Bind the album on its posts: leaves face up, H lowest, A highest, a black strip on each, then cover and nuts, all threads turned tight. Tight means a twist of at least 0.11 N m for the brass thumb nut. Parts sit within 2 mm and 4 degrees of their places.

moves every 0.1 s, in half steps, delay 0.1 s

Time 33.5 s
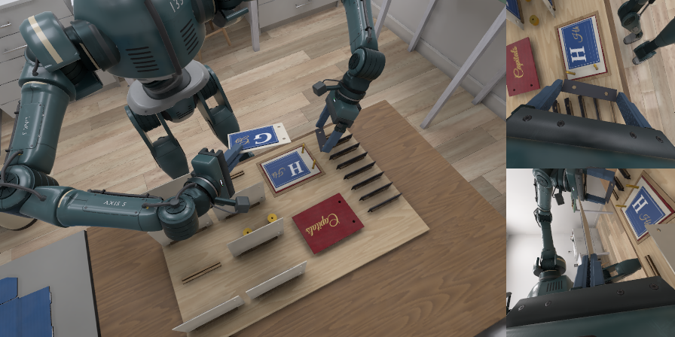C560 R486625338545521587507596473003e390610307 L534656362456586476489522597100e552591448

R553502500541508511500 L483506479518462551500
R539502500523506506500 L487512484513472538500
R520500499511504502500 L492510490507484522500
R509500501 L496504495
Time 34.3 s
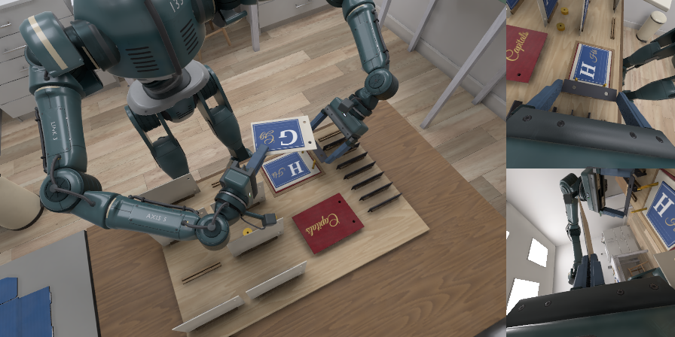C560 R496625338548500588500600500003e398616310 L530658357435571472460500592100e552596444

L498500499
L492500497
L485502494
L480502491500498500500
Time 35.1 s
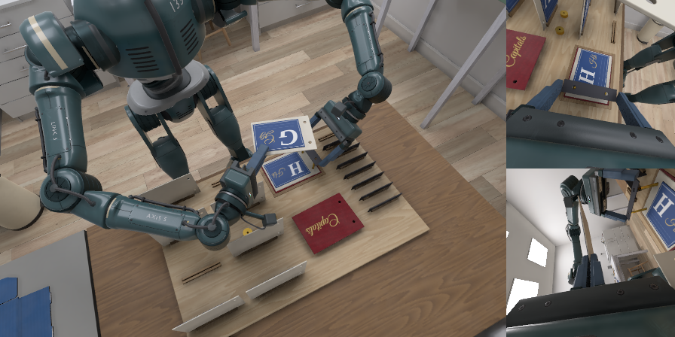C560 R496625338548500588500600500003e399616310 L526658355436571471460500591100e551597443

Re498494499 L500512500e498498496
L501510498
L500506500
hold
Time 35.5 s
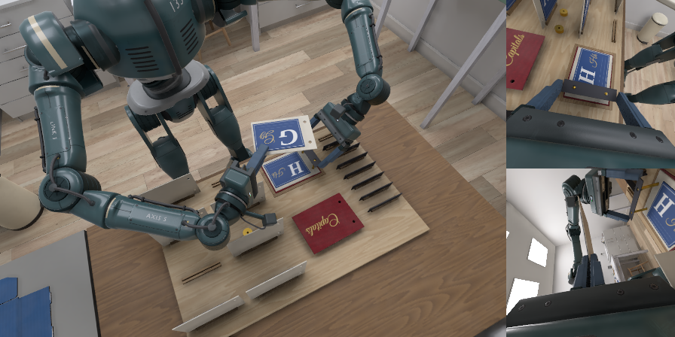C560 R496625338548500588500600500003e399615310 L526660355435571471460500591100e551596442

hold
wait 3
L500502500
L500506500
L500514500
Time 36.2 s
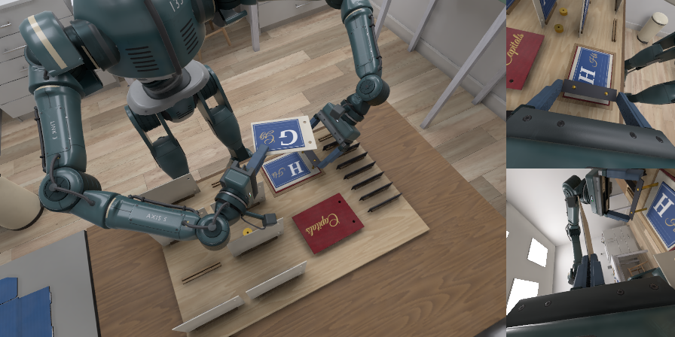C560 R496625338548500588500600500003e399615310 L526661355435571471460500591100e551597442

L500524500
L500532500
L501534498
L501526498
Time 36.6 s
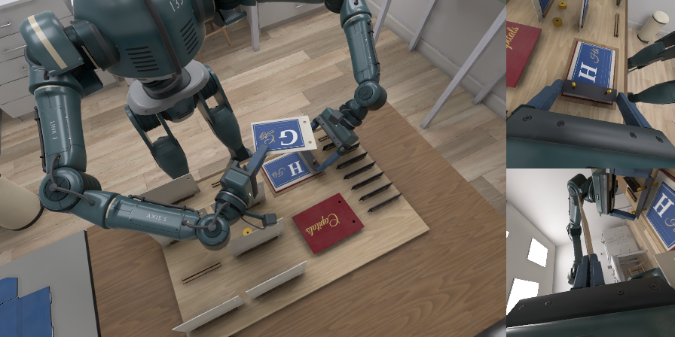C560 R496625338548500588500600500003e399615310 L526666355435571471460500592100e551599441

L501514498
L500506500
hold
hold
L500500500500500500511
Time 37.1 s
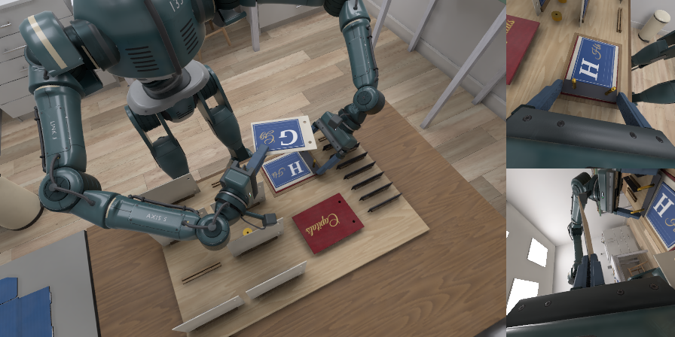C560 R496625338548500588500600500003e399615310 L526668355435571471460500591100e551601440

hold
hold
hold
L500496500
L500488500
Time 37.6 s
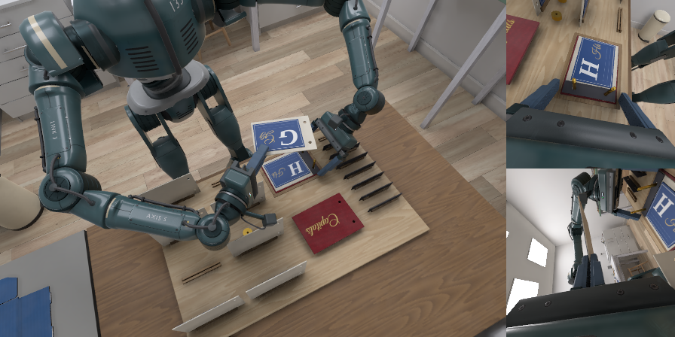C560 R496625338548500588500600500003e399615310 L526668355435571471460500591110e551601440

L500468500
L500440500
L500416500499500497500e504456515
L501402496502502494500
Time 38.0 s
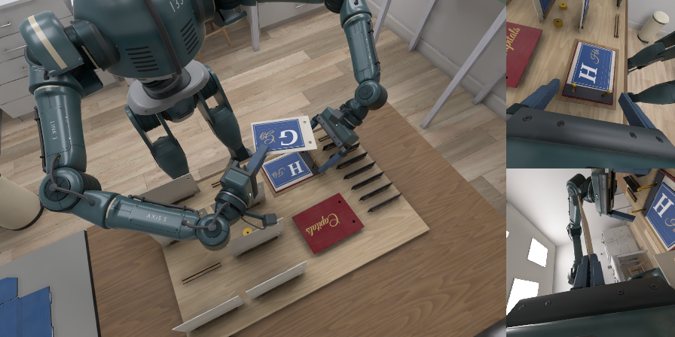C560 R496625338548500588500600500003e399615310 L526662355435571471460501591110e551598442

L501396491506508480500
L503396488512516462500
L504404483516522445500
L504420481519524433500e475406434
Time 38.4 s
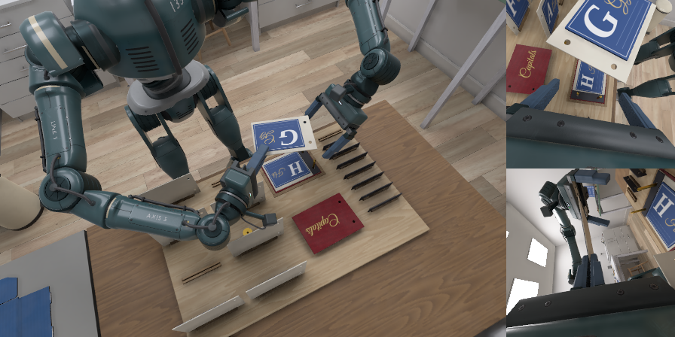C560 R496625338548500588500600500003e399615310 L526638353449583479467503594110e550581438

L505444482519526430500e467412429
L506470485518524435500e465432435
L506490492515518450500e471456451
L502498497509510470500e482474470
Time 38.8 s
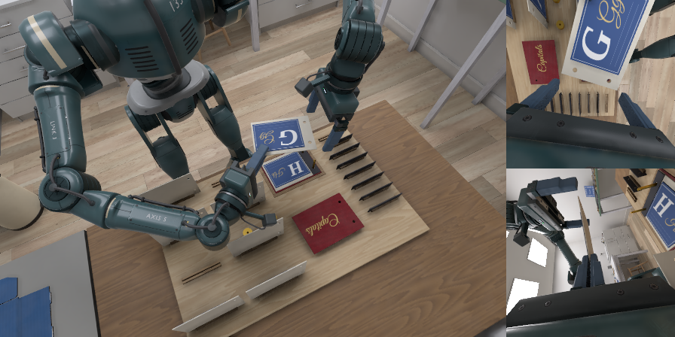C560 R496625338548500588500600500003e399615310 L527628350486599496484502599110e545569427

L500500500503506488500
hold
L500502500500500500500
hold
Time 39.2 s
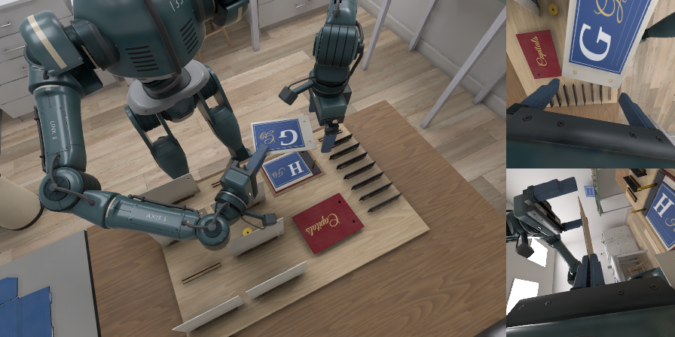C560 R496625338548500588500600500003e399615310 L528628350500600500489500599110e543565423

hold
L494500498
L485500497
L470502494499502502500
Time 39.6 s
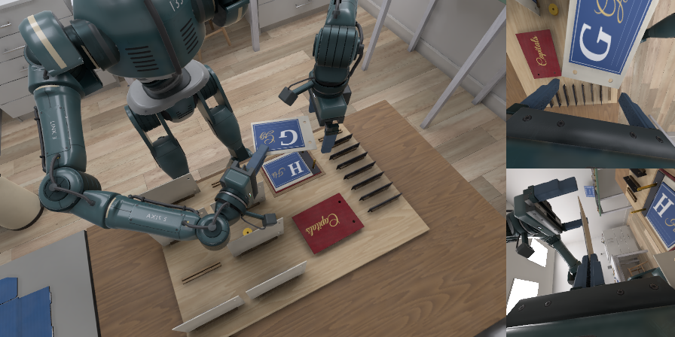C560 R496625338548500588500600500003e399615310 L527628350500600500489500599110e543565423

L460502492
L463502494
L475500497500502500500
L488500499
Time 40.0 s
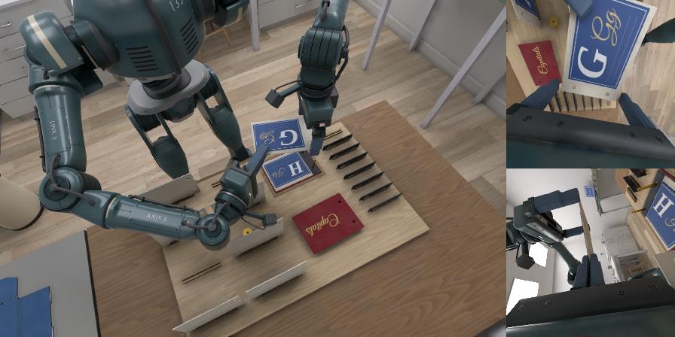C560 R496625338548500588500600500003e399615310 L520629348500600500490500599110e541565421

hold
hold
L500500500500500500484
hold
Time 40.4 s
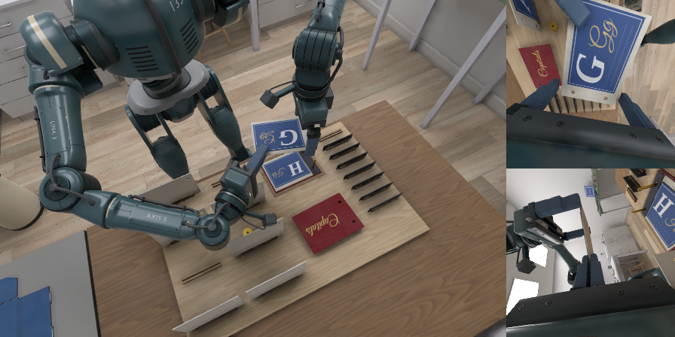C560 R496625338548500588500600500003e399615310 L519629348500600499491500600110e541565420

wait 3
L500500500500500500494
hold
hold
R500500500500500500523
hold
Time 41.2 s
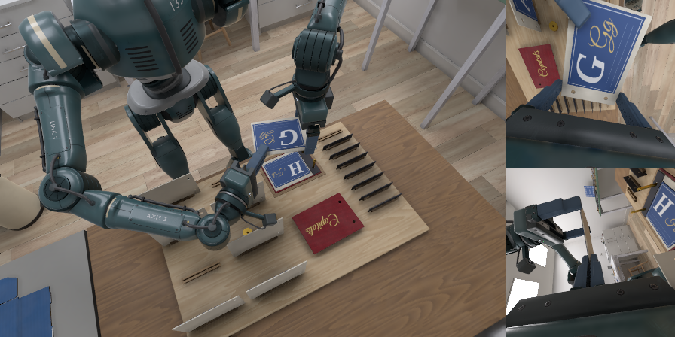C560 R496625338548500588500600500003e399615310 L519629348500600499491501600100e541565420

hold
hold
hold
hold
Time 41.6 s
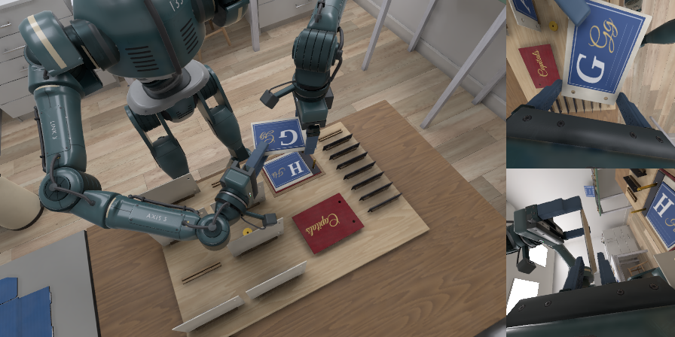C560 R496625338548500588500600500026e399615310 L519629348500600499491500600100e541565420

R496500492
R489500480
R480500462497500501500
R471500446494500498500
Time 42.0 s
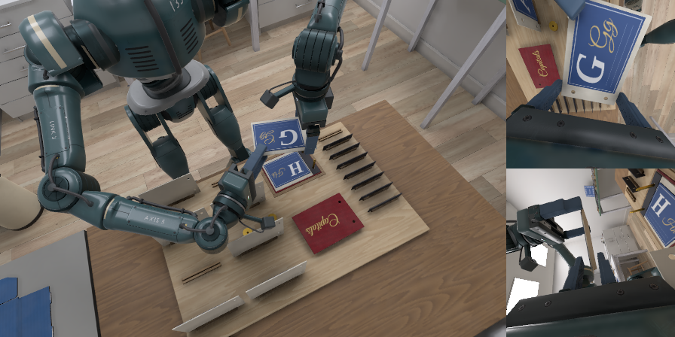C560 R494625334548501588500600499026e398614309 L519629348500600499491501600100e541565420

R472500442480498494500 L500500500500498500500
R481500446459494489500 L501502503500494500500
R489498434438490484500 L501506506500488500500
R491500411424486480500 L502514508500484500500
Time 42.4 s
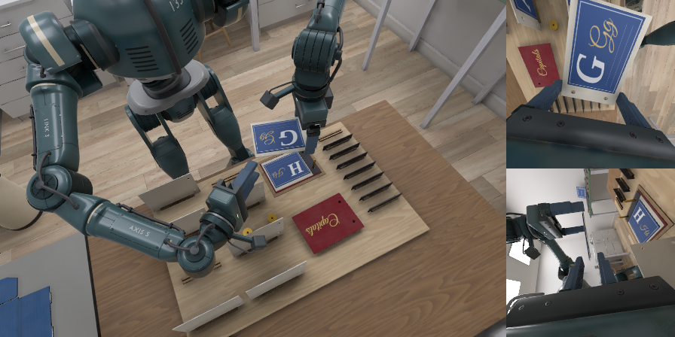C560 R490625322546521587508596473026e398607308 L519629349500600499486501599100e541565421

R489500388417486477500 L500528510500480500500e501500503
R487498377412486476500 L499546512500478500500
R486498376411486478500 L499558512500476500500
R487498374411486478500 L499568512501476498500
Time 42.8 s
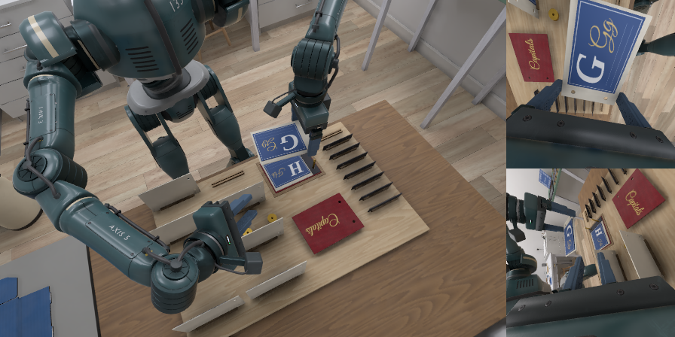C560 R488625301545557569524567430026e403597308 L519636350500600500473500596100e542565421

R488506376414486477500 L500572510501480498500
R487516377418488478500 L500572507500486500500
R488534390431490480500e472492491 L501566503500492500500
R491552414451492486500 L502556501
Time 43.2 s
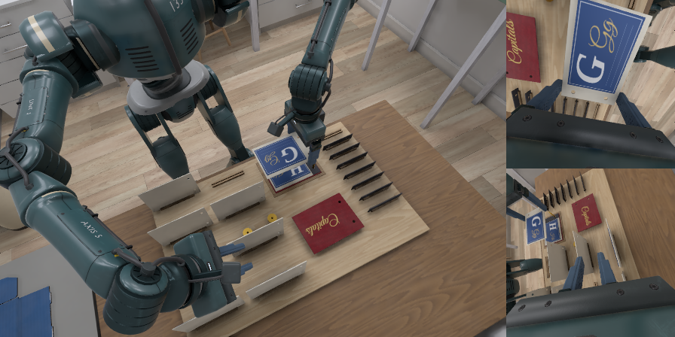C560 R485627275551580531538511408026e401589307 L519651352501600500461500592100e543571420

R495564443473496494500 L500542500
R499564473 L500528500
R500548493498500499500 L500514500
R500526500
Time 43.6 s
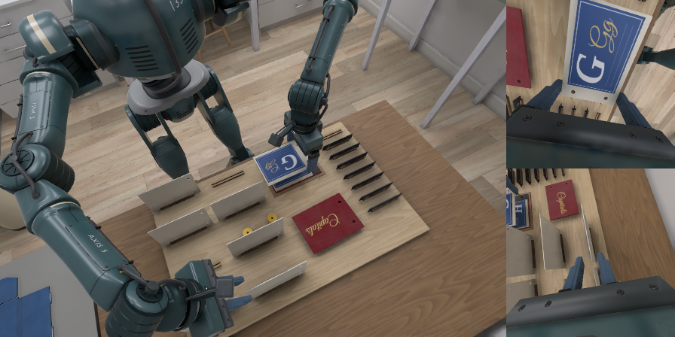C560 R484639265554582519541494409026e400592307 L519659352501600500460500592100e544575418

R500508500
R500502500
hold
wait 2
L508500503
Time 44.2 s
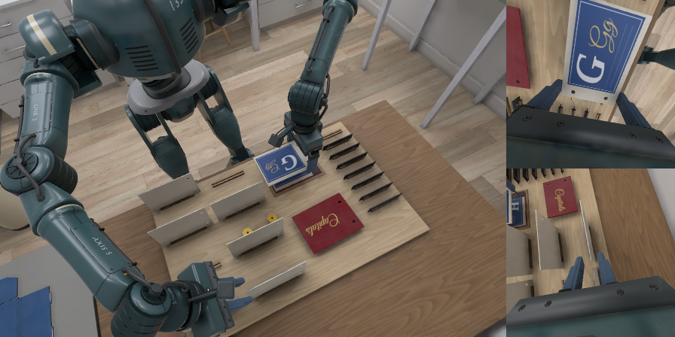C560 R484642265554582519541494409026e400594307 L519659353501600500461500592100e544576418

L515500506
L522500507e502494511
L523502509
L515500506
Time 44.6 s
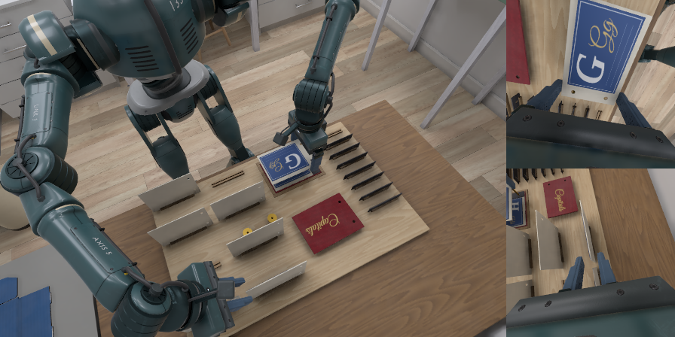C560 R484642265554582519541494409026e400594307 L522659354501600500461500592100e544575420

L508500503
L502506501
L500512500
L500522500
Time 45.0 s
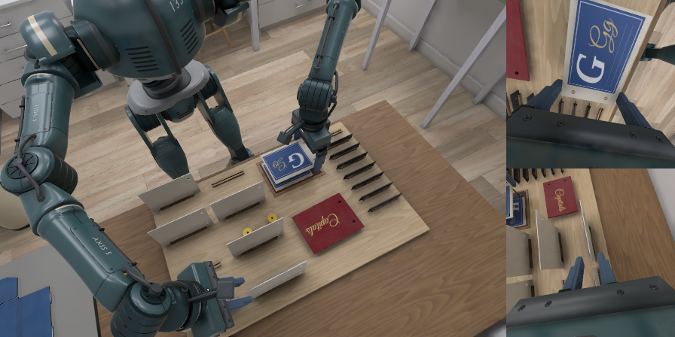C560 R484642265554582519541494409026e400594307 L524660354501600500461500592100e545575421

L500532500
L500538500
L500538500
L500528500
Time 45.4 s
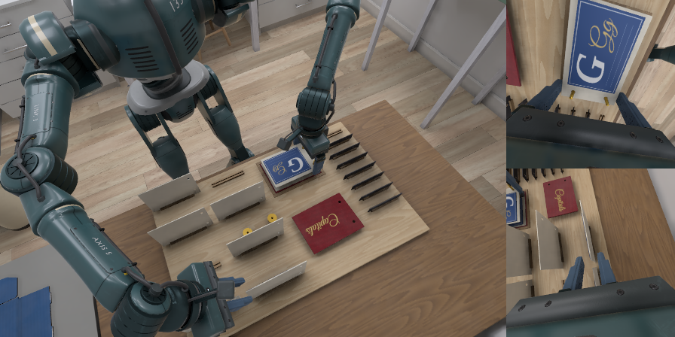C560 R484642265554582519541494409026e400594307 L524668354501600500461500592100e545580419

L500514500
L500504500
hold
hold
hold
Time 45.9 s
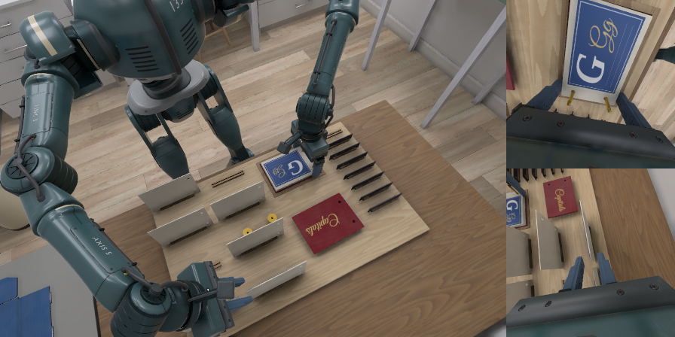C560 R484642265554582519541494409026e400594307 L524670354501600500461500592100e545581419

L500500500500500500511
hold
hold
hold
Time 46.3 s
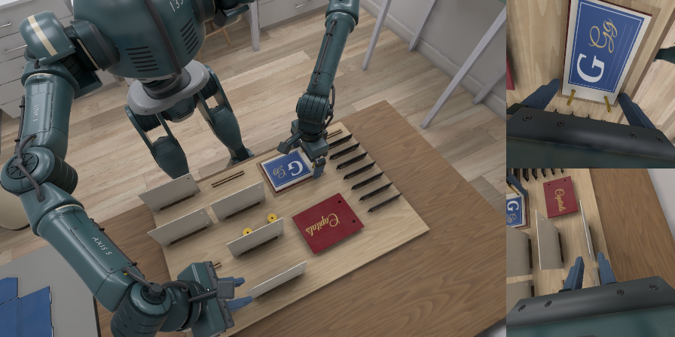C560 R484642265554582519541494409026e400594307 L524670354501600500461500592110e545581419

L500492500
L500480500
L502460501498504499500
L507440505499510494500e501466520
L518440512495524487500e501460527
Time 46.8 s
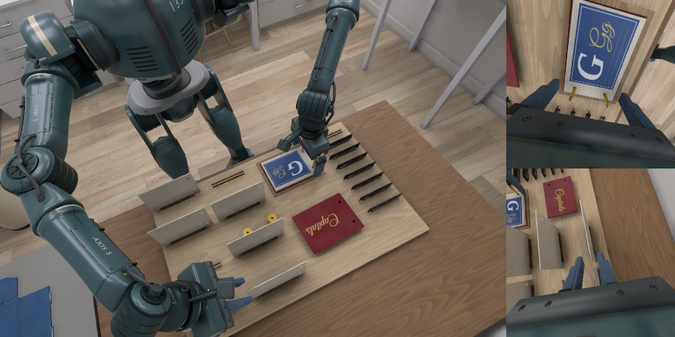C560 R484642265554582519541494409026e400594307 L524666354501600500462501592110e545579420

L530462523491544474500
L540488530488560468500e516496555
L546498532486568464500e520512567
L548500533486570461500e522528581
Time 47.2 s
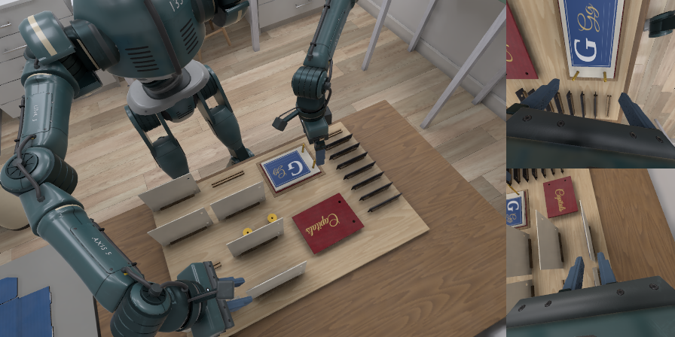C560 R484642265554582519541494409026e400594307 L530657358516598491490510599110e547573428

L549500534486570461500e518536590
L549500534486570461500e514546604
L548500533486570461500e506554615
L543500529486570461500e497552621
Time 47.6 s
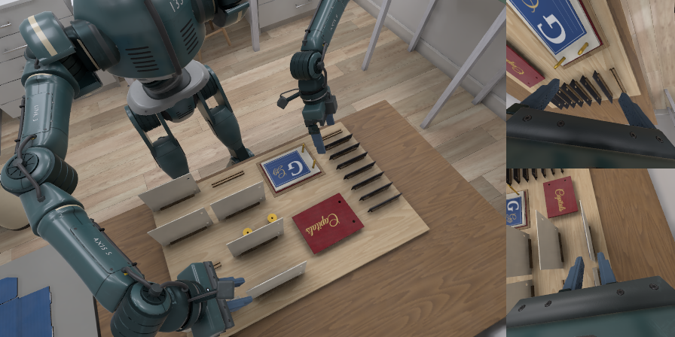C560 R484642265554582519541494409026e400594307 L540657365532589468543516589110e551580447

L536502525486570461500e485550614
L526510518487562462500e481542591
L515522510490552469500
L503526502492536480500
